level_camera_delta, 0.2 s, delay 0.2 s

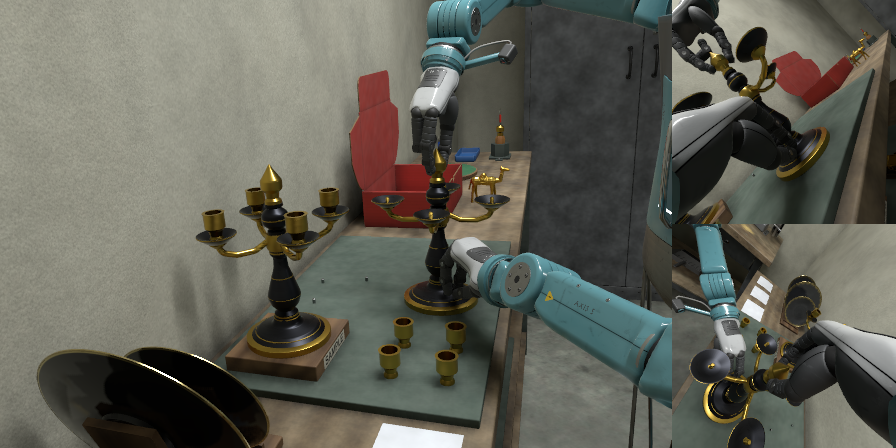R 134 175 826, 0 100 0, -59 0 -81, 11, tips 16 28 124, 16 66 125, 7 44 67. L 152 360 783, -22 77 60, 26 64 -72, 0, tips 15 -41 124, 22 -51 125, 4 -49 125. Camera 408, -2 30 95, 100 8 0

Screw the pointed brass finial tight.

R501500500500564500489t501511497i502487496m500500496 L500500500t501497499i499502499m500500500
